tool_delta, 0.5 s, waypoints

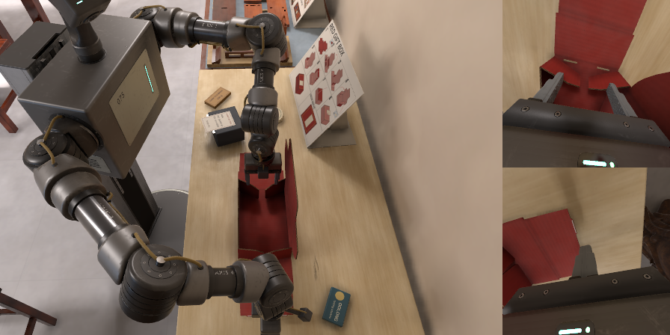R 43 988 204, 0 100 1, -1 1 -100, 0. L 32 942 614, 0 100 0, 100 0 2, 81. Base. Camera 1028, 0 82 58, 100 0 0

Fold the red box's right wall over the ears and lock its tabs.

R501497531499500491500 L500499513500500500501 B500500500
